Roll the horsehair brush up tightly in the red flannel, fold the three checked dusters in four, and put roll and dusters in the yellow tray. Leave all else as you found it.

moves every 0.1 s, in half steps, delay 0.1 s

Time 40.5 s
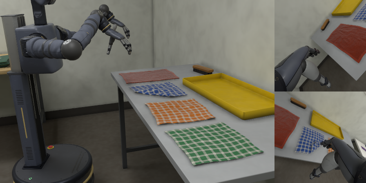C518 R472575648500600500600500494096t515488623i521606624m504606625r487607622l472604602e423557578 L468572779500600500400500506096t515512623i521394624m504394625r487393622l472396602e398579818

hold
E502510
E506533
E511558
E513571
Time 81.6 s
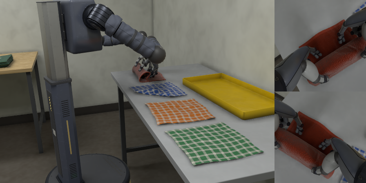C518 R512623710441580511579555526076t515501624i524591625m506591625r490540565l478540557e522574617 L506622741450580468416446494076t515500624i524408625m506409625r490459562l478460556e430575761

R518498504499500502500i500499500r500500501 L520498503500500504500i500502500r500501503l501501503
R516498505499500506500t499505501i500497501m500498500l501499501 L515500502499500509500t500490501i500505500m500504500l501500501
R512498503498500511500t500514501i500493500m500494499r500500498l501500499 L512498503498500511500t500498500i500501500m500501500l500500501
R509490501499500509500t501522500i499490500m500490499r500500497l501500497 L508488502t500495500i500502500m500502500
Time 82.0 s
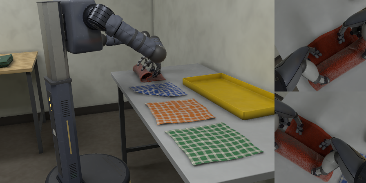C518 R516622710438578510577558525074t515501625i524590626m506590626r490540566l479539559e523573618 L509622742446578467419442494073t515498625i524411625m506411625r490459565l479461559e437573759

R503478499t501521499i499491500m500491499r500500497 L503476499t500499500i500498500m500498500
R500480500t500493499i500506500m500505500r500500502l500500502 L498480499500500500500
Rt500483499i501509500r500500502l500500502
R499498502t499483500r500500502
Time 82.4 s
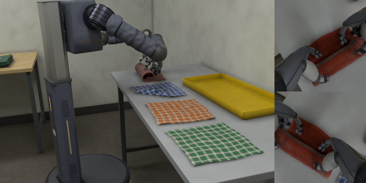C518 R516619710436576510576560525058t515512625i523586626m506586625r490540565l479539558e523572618 L510618742445577467420440495072t515497625i524410625m506409625r490460566l478461560e438572760

Rt500495500r500500501l500500501 L502500501
hold
hold
Rl500500501
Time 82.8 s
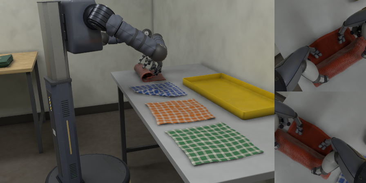C518 R516619710436576510576560525073t515502625i524590626m507590625r490540566l479539559e523572618 L510618742445576467420440495073t515497625i524410625m506409625r490460566l478461560e438572760

hold
hold
hold
hold
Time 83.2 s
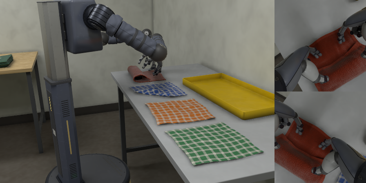C518 R516619711436576510576560525073t515502625i524590626m507590625r490540566l478539560e523572618 L510618742445577467420440495073t515497625i524410625m506409625r490460566l478461560e438572760

hold
hold
hold
R474492493503500480500t500491500i500509500m500510501 L475492494504500479500t500509500i500491500m500491500
R447484486506500459500i500510500 L449484487509500459500t500510500i500490500
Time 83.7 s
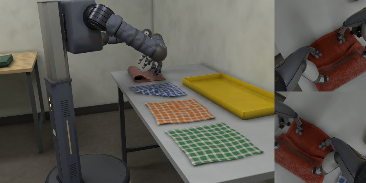C518 R515618710440580510579556526077t515500625i524593626m507592625r490540566l478539560e523573617 L509618742449580468417445494077t515499625i524407626m506407625r490460566l478461560e433573761

R429478482510500445500m500508500 L426478483509500447500
R423476481512500439500 L420476481511500441500m500497500
R435490484512500439500e487514520 L435490484512500439500m500499500
R457508490512500439500e484516530 L455508486512502439500
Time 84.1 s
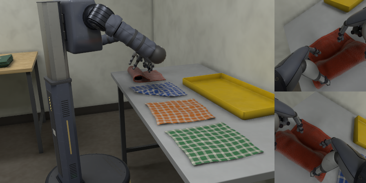C518 R501615706480596518595514528092t515493625i524600626m507600625r490540566l478539560e521575618 L495615739488596476401486491092t515507625i524400625m506400625r490460566l478461560e400579767

R477520495511500448500e482518526 L475520491509502447500
R489524498508500460500e483516520 L490524496506500459500
R500518500505500477500 L498518499503500476500
R503508499501500491500
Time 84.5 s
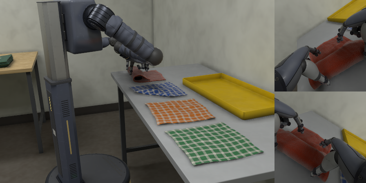C518 R499619706510597524594483528092t515493625i524600626m507600625r490540566l478539560e518578622 L493619737519596481402517492092t515507625i524400625m506400625r490460566l478461560e382580764

L502504501501500498500
R500500500500500500500
hold
Rt500501500i500498500m500498500 Lt500499500i500503500m500502500
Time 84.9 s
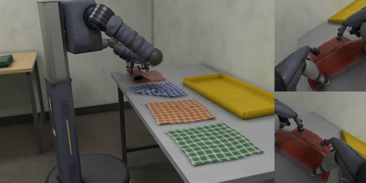C518 R499619706511596524594482528092t515493625i524600626m507600625r490540566l478539560e518578622 L493619737519596482402518492092t515507625i524400625m506400625r490460566l478461560e382581764

R502506501500500504500t500510500i500489500m500489500 L502506501500500504500t500491500i500511500m500511500
R506514501499500509500t500511500i500489500m500488500 L506512501498500508500t500489500i500512500m500512500
R509518501498500511500t500510500i500490500m500488500 L509516501498500511500t500490500i500511500m500512500
R511516502498500511500t500509500i500490500m500488500 L509518501498500511500t500491499i500512500m500512500
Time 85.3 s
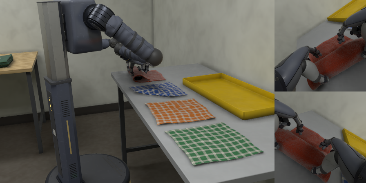C518 R500622706506597523595488528070t515504625i524589626m507588625r490540566l478539560e518579621 L494622738514597481401513491070t515496625i524412625m506412625r490460566l478461560e385581764

R507510500t500510500i500489500m500488500 L504512500499500506500t500490500i500512500m500512500
R503504499t500509500i500489500m500488500 L502504501t500490500i500512500m500512500
Rt500509500i500488500m500489500 Lt499489500i500511500m500511500
Rt500497500i500489500m500494500 Lt499501500i500501500m500506500
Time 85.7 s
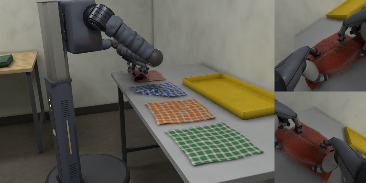C518 R501623706503597523595490528054t516508625i524578626m507576626r490540566l478539560e518579620 L494623738512597480401510491054t515492625i524422626m507424626r490460566l478461560e386582764

Rt500500499i500498499m500498499 Li499502499m500502499
Rt500511499i499495498m499495498r500500498l500500498 Lt500492500i499505499m500505498l501500499
Rt500522498i499492498m499492497r500500497l501500497 Lt501482499i499509499m500508497r500500497l501500497
Rt500525497i499488498m499489497 Lt501475497i499512498m499512496
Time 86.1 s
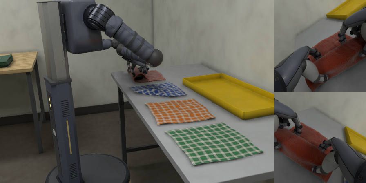C518 R501623706503597523595490528053t516507624i524576625m506575625r490540565l479539558e518579620 L494623738512597480401510491054t515493625i524423625m507425625r490460565l479461558e386582764

Rr500500497l501501497 Lr500500497
Rt501525497i499488498m500488497r500500497 Lt501476497i499512498r500500497l501500498
Rr500500497l500500498 Lt501476497i499513498m500512497l501500498
Rr500500497l500500498 Lr500500497l500500498
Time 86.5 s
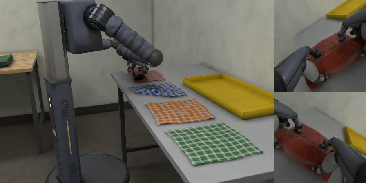C518 R501623706503597523595490528053t516508624i524576625m507575625r490540561l479540555e518579620 L494623738512597480401510491053t515492624i524424625m506425625r490460561l479461555e386582764

Rl500500498 Lr500500497l500500498
R500500500499500502500r500501497l500501498 Lt501475497l500500498
R496496500497500512500l500501498 L496496500499500513500m499513496r500499497l500499498
R489492498494500529500 L489492498496500530500l500499498
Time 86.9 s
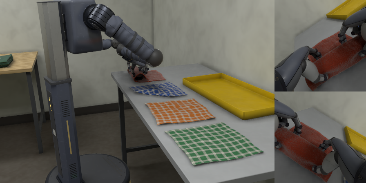C518 R499623706497598521596497528053t516508624i524576625m507575625r490541558l479541552e518579620 L493623738505598479400503491052t515492624i524424625m507425626r490459558l479460553e388581764

R489490495493500542500r500501498l500501498e511488486 L489490498491500541500
R491490495491500549500 L492490498490500548500r499499499l500499499
R492492498491500553500r499501499 L494492499491500553500
R492496498489500556500r499502499 L491494499490500558500r500498499l500499499
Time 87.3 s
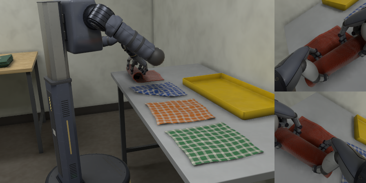C518 R496621706466593516592529527053t516508624i524576625m507575625r490541556l478542551e520577616 L490621737474593473405471492052t515492624i524424625m506425626r490458556l478459551e402579767

R492498498489500559500i499487498 L491498499489500559500
R490504496489500559500 L491504499489500559500
R489510495489498556500 L489510498489500556500
R488514497491498553500 L489512498491500553500
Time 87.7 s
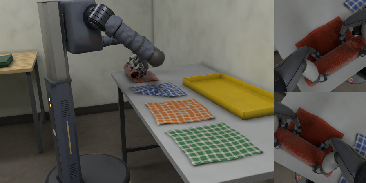C518 R493621705429570509570568523052t516508624i524576625m507575625r490543556l478542551e520578614 L487621736437570466426432496052t515492624i524424625m506426626r490457556l478458551e420577765

R489514498492500547500 L489514498492502547500r499500500e562482487
R490514496493500542500 L492512498492502540500e554472496
R494508499495500527500m499488497 L496508500494500525500e533478499
L497502501499500509500
